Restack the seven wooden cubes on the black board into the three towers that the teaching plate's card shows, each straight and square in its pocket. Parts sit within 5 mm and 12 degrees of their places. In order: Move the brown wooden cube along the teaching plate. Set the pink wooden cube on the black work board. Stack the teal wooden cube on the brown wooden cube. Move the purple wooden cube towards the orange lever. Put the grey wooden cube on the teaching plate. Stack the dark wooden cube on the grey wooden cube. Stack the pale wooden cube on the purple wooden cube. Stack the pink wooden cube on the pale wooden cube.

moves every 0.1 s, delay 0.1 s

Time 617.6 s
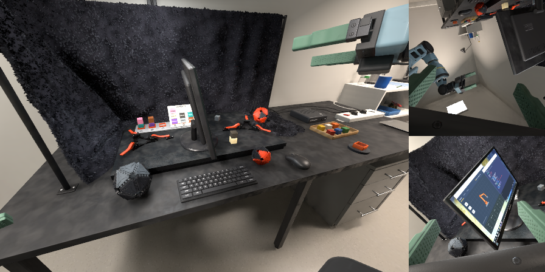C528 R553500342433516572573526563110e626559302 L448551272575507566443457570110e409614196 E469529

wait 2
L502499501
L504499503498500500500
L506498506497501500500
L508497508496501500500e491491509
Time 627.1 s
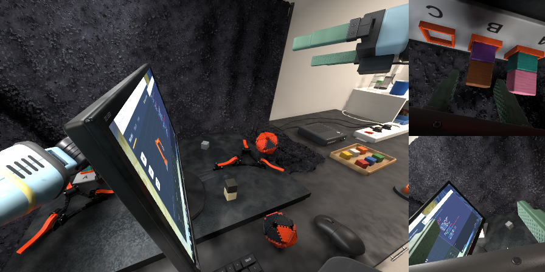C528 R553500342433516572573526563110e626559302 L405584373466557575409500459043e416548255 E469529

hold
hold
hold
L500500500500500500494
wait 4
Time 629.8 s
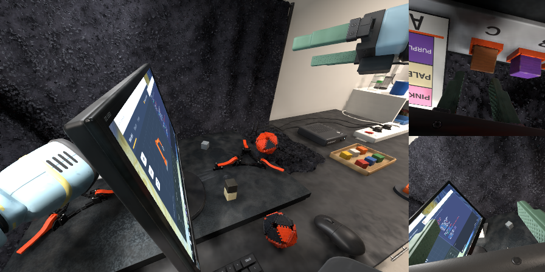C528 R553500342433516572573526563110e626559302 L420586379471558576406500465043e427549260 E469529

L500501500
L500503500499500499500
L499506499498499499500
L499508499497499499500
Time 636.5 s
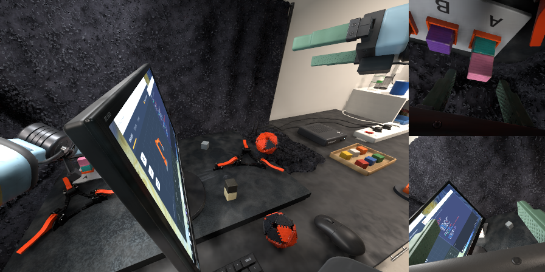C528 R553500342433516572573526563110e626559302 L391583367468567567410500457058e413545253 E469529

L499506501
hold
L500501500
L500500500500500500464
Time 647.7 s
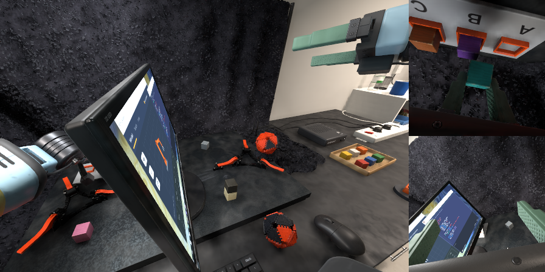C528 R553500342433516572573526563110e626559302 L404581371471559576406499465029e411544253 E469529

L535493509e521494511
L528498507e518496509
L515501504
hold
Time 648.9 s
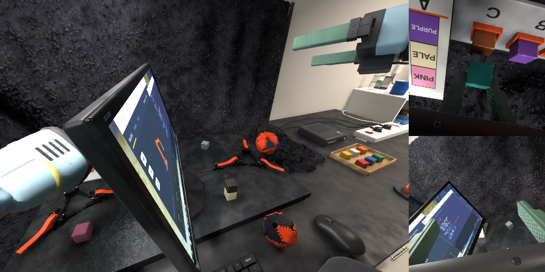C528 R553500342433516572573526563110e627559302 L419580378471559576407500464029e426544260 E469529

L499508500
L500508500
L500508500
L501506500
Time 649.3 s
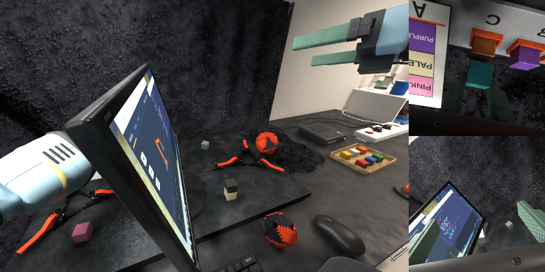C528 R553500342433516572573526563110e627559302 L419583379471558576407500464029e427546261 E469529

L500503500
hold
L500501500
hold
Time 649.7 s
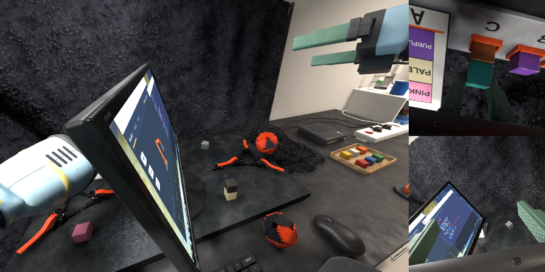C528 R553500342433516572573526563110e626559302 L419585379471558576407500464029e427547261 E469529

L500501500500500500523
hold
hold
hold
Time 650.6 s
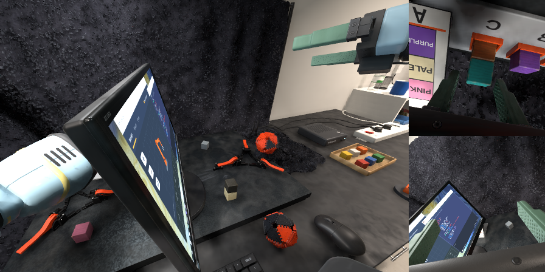C528 R553500342433516572573526563110e627559302 L420583378471558576407500464046e427546260 E469529

L491486482497500498500
L486495474
L482507468498500499500
L482511469
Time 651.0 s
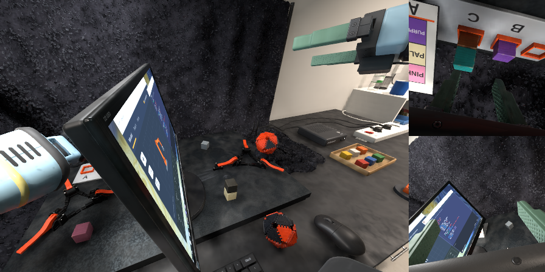C528 R553500342433516572573526563110e626559302 L415579369472561574407500464046e415540255 E469529

L486509476
L493505487
L498502496
hold
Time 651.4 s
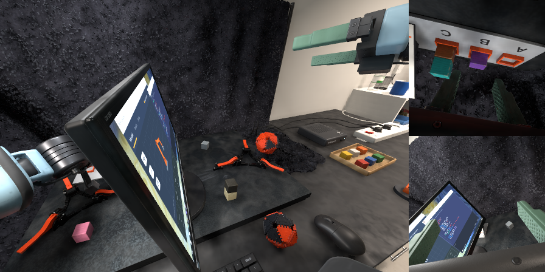C528 R553500342433516572573526563110e627559302 L410581361472561574407500464046e404540247 E469529

hold
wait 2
L497506507499501500500
L494512514
L493515518
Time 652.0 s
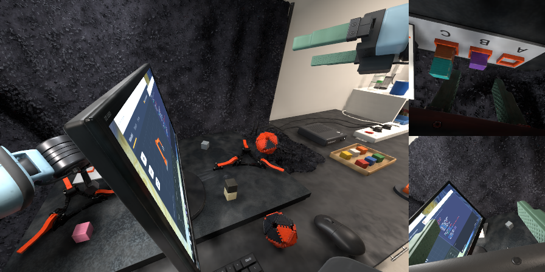C528 R553500342433516572573526563110e626559302 L410582362472562574406500465046e405541248 E469529

L493515519
L494514517
L495511515
L496508511
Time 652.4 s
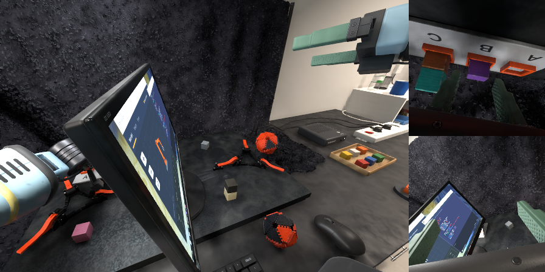C528 R553500342433517572573526563110e627559302 L407589370473562573406500465046e413547253 E469529

L498506506
L499502503
hold
L500500500500501500500
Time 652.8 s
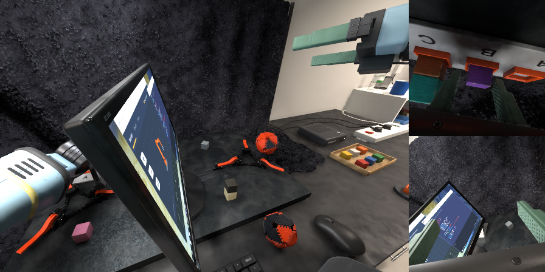C528 R553500342433516572573526563110e627559302 L405592373473562573406500465046e417550256 E469529

L500500500500501500476
hold
hold
hold
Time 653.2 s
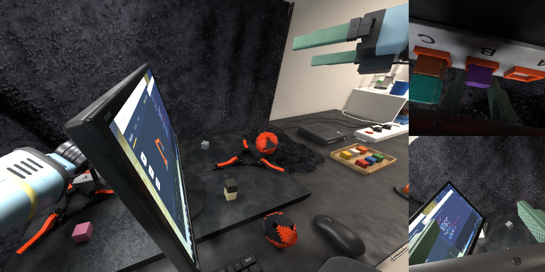C528 R553500342433516572573526563110e627559302 L405592373473562574406500466029e417550256 E469529

hold
L500500500500500500492
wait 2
L500494499
L500488498500499501500
L500484497502494501500
L499486496504490502500e500487501
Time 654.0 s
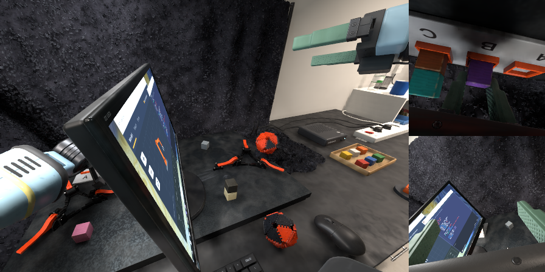C528 R553500342433516572573526563110e627559302 L406589373473562574406500465029e417548256 E469529

L498493496506488503500
L496498495509489504500
L492500490511497506500
L489500484510505505500
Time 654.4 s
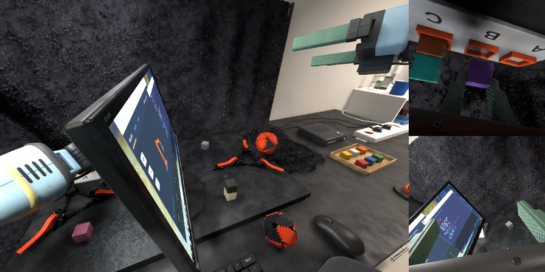C528 R553500342433516572573526563110e626559302 L404586371458554573413500450029e416545255 E469529

L486501481501508500500
L484501480492509496500e475486480
L485499482488508495500e483482485
L487499484487505495500e490485489
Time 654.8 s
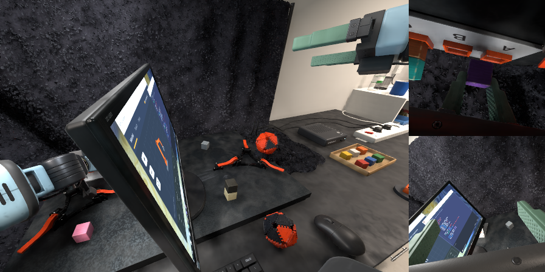C528 R553500342433516572573526563110e626560302 L399586363464550579409500459029e403542246 E469529

L493500490491503496500e495493494
Le499496498
hold
hold
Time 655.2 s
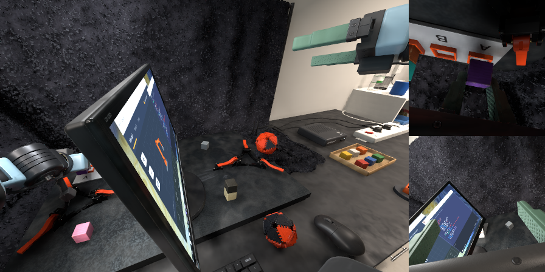C528 R553500342433516572573526563110e626559302 L395586359472562574407500464029e400538243 E469529

L496500509
L492502518
L492504522
L493503521501500500500
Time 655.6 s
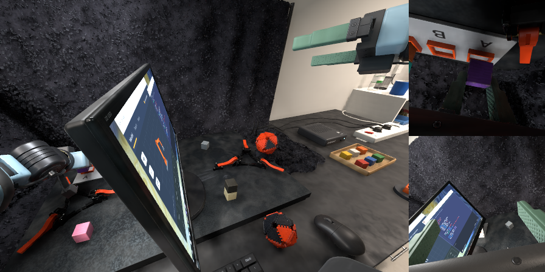C528 R553500342433516572573526563110e626559302 L393586363472562573407500464029e403540246 E469529

L495505513
L497507506
L499508502
L500507500
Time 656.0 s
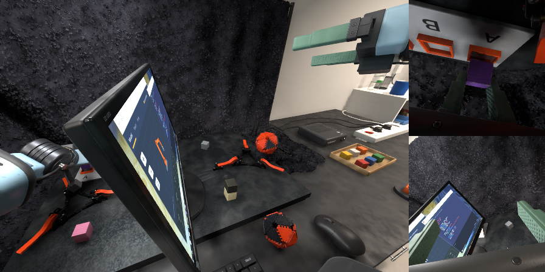C528 R553500342433516572573526563110e626559302 L391588369472561574407500464029e410545252 E469529

L500507500
L500508500
hold
hold
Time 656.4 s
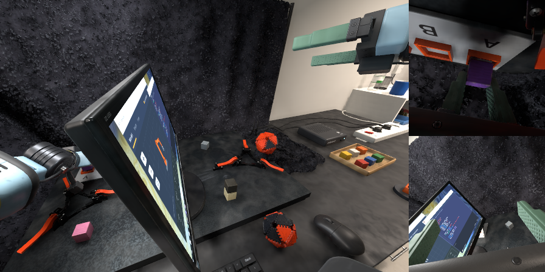C528 R553500342433516572573526563110e626559302 L391590369472560575407500464029e410546252 E469529

L500504499
L500501499
L500499499
L500498498
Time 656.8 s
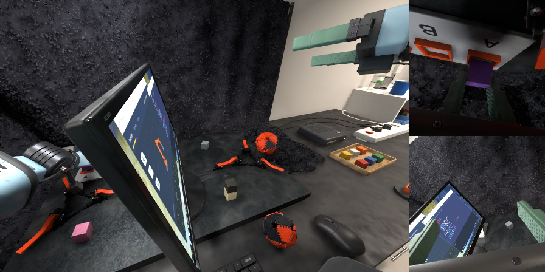C528 R553500342433516572573526563110e626559302 L391590369472561574407500464029e410546252 E469529

hold
hold
hold
L501501500
L501503500
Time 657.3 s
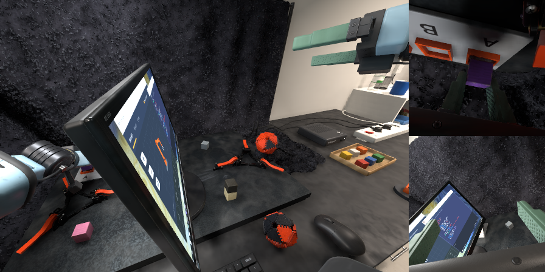C528 R553500342433516572573526563110e626559302 L391589368472561574407500464029e410545251 E469529

L500504500
L500505500
L500505500
L500504500
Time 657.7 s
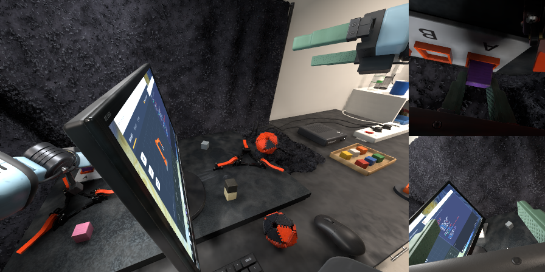C528 R553500342433516572573526563110e626559302 L391591368472561574407500464029e410546251 E469529

L500502500
hold
hold
L500502500500500500523
hold
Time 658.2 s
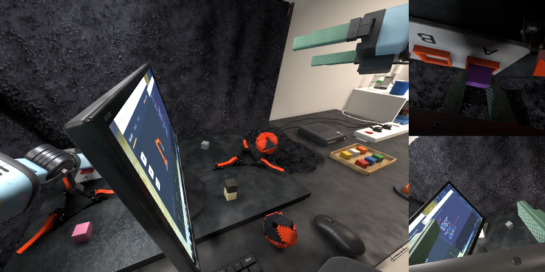C528 R553500342433516572573526563110e626559302 L391592368472561574407500464029e410546252 E469529

L500501500
hold
hold
hold
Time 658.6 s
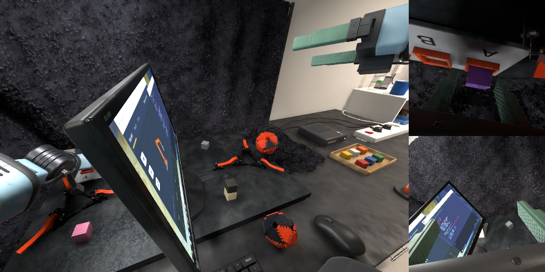C528 R553500342433516572573526563110e626559302 L391592368472561574407500464052e410547251 E469529

L500500500
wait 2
L501493498
L502486496499501500500
L508480494496504499500
L515479491494508498540
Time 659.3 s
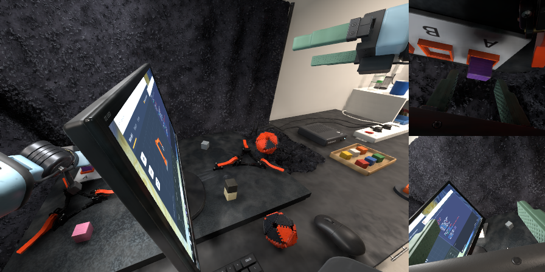C528 R553500342433516572573526563110e626559302 L392588367473562573406500465052e408544250 E469529

L521481489491511497540
L523485489489513497540
L525488488489514498537
L525489486489514498500
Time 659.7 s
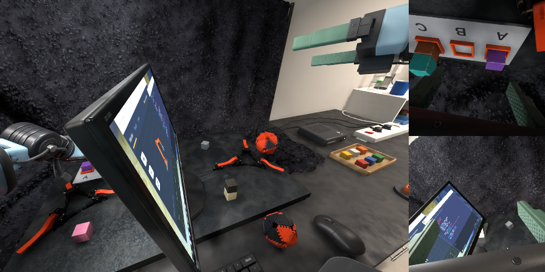C528 R553500342433516572573526563110e626559302 L402580362488573568402500482095e406539248 E469529

L525489484489514498500
L526489483489515499500
L527488481489515500500
L528487478490515501500
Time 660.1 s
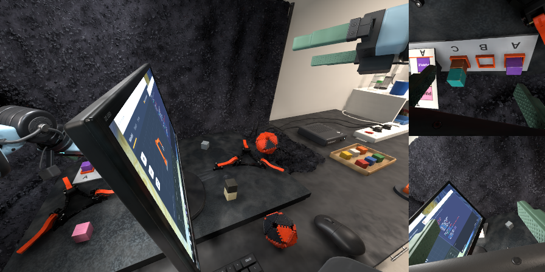C528 R553500342433516572573526563110e626559302 L413575355503583556400500505110e406535247 E469529

L528488475491515501500
L528487473491515501500
L527488469491516502500
L527488467492516502500e494485490
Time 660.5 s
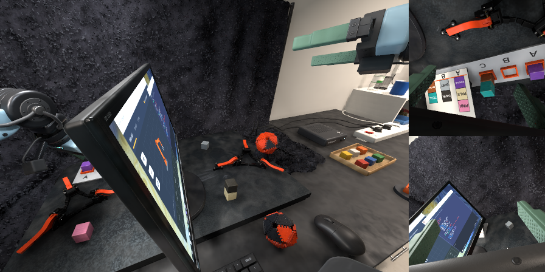C528 R553500342433516572573526563110e626559302 L426569344513590542404500529110e405530245 E469529

L525488464493516502500
L523489461493517503500
L519491459494517503500
L516492458494517502500
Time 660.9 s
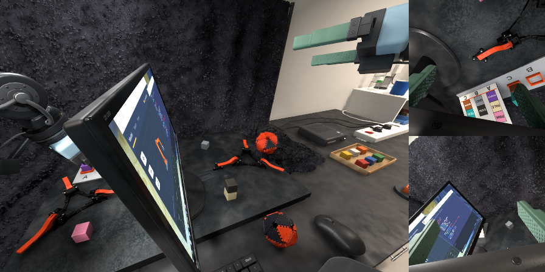C528 R553500342433516572573526563110e627559302 L437564327517594529415500552110e401524240 E469529

L512494457495517502500
L508496456496517503500
L505498455496517503500
L503499456496517503500
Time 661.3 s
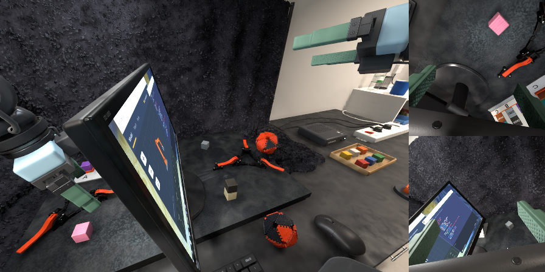C528 R553500342433516572573526563110e627559302 L441562308519596518431500573110e395522232 E469529

L501500457496517503500e486497478
L499501457497517503500
L498501458498518502500
L497502459498518502500
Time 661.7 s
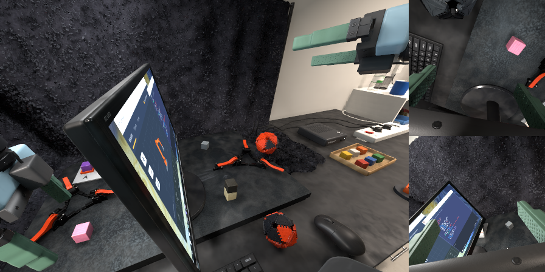C528 R553500342433516572573526563110e626559302 L442562289518598510453500588110e388521223 E469529

L497503460498517503500
L497503461498517503500
L497502462498518503500
L497503462498518503500e492500479
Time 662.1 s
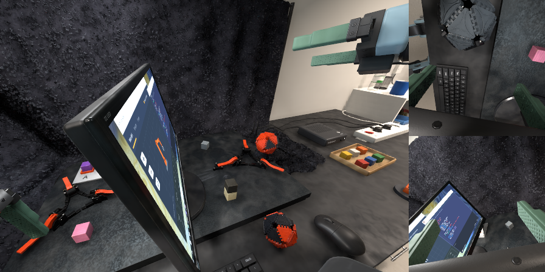C528 R553500342433516572573526563110e626559302 L440563271515599503479500598110e383523213 E469529

L497503463499517503500
L497502464499517502500
L497502467499516502500
L497503473500513502500
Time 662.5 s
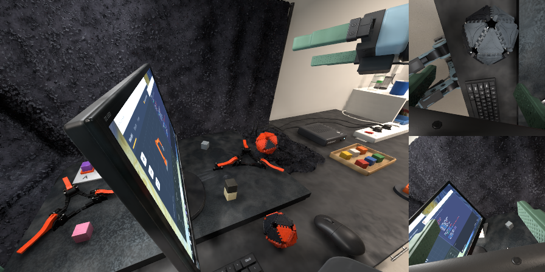C528 R553500342433516572573526563110e626559302 L439564255511599499506501600110e379524204 E469529

L498502485500508501500
L499501495
hold
hold
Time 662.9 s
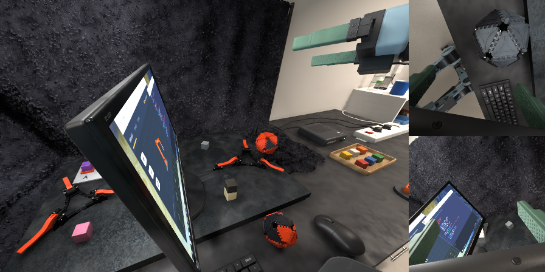C528 R553500342433516572573526563110e626559302 L438565249509600498516500599110e378526199 E469529

hold
R500499501
R499498503500500501500
R499497506500501503500
R499496509500501504500
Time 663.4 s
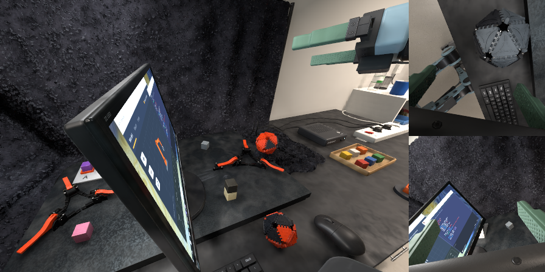C528 R553500343432516572573526563110e627559302 L438565249509600498515501599110e378526199 E469529

R497495512500501505500e497501503
R497493515500502507500e496501504
R496492518500503508500e496499504
R496491521500503509500e495499505
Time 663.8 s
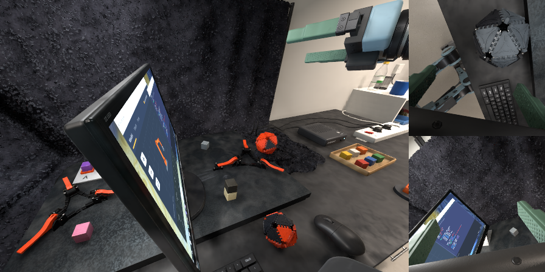C528 R552498348433511573572532561110e626559303 L438565249509600498515501599110e378526199 E469529

R496491523501503509500e495501505
R496491525501503510500e495501505
R495491527501503510500e494500506
R494491529502504510500e495501506
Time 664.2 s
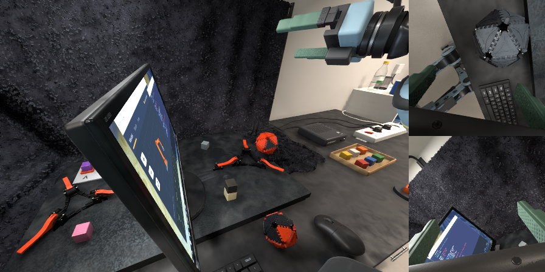C528 R550494358436501576570542558110e624559305 L438565249509600498515501599110e378526199 E469529

R494492530503504510500e494500506
R493493531504503510500e494500506
R493494531504503509500e494500506
R491496531505503508500e494499506
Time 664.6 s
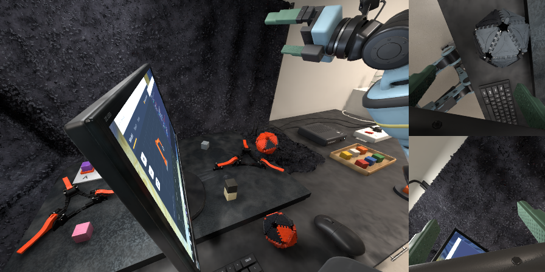C528 R547490371440489579566550556110e621558308 L438565249509600498515501599110e378526199 E469529

R489497529506502508500e492499507
R488500528506501506500e492499507
R486502526507501504500e492497507
R484504524508500503500e493497506
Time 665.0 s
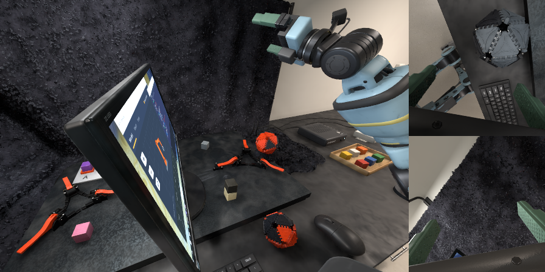C528 R542489384444476580562553559110e618557311 L438565249509600498515501599110e378526199 E469529

R482507521508498502500e493496506
R480510518508497500500e494496505
R478513516509496498500e494495505
R477516513509495496500e494495505
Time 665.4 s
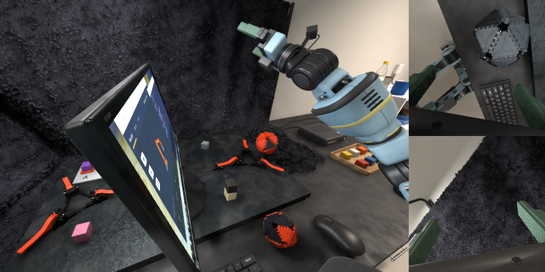C528 R534492394443466575559547566110e614556314 L438565249509600498515501599110e378526199 E469529

R476520510507494494500e494495505
R475524508507493492500e494495505
R475527506506492491500e494493505
R476530504505492490500
